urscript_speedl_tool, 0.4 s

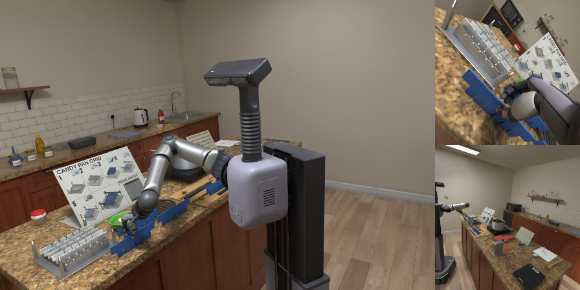R -379 595 1011, -11 99 7, -81 -14 57, 14, tips 13 26 105, 20 53 105, 6 53 105, -8 34 56. Base. Camera 657, -2 26 97, 100 8 0

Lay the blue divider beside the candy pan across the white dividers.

speedl(in_tool([0.001, 0.000, 0.008, 0.00, 0.00, 0.00]), a=5)
rq_move(211)
set_thumb([0.000, 0.000, 0.000])
set_index([0.000, 0.000, 0.000])
set_middle([0.000, 0.000, 0.000])
set_ring([0.000, 0.000, 0.000])
set_base([0.000, 0.000, 0.000])
